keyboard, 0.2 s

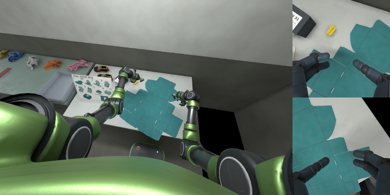R 294 810 429, 5 99 14, 71 6 -71, 53, tips 0 -36 132, 12 34 134, -12 34 134. L -93 806 662, 9 94 33, 100 -7 -7, 52, tips 0 35 133, 12 -34 134, -12 -34 134. Base. Camera 1789, 0 87 50, 100 0 0

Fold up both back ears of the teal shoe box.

R> f7 L> f6 x1
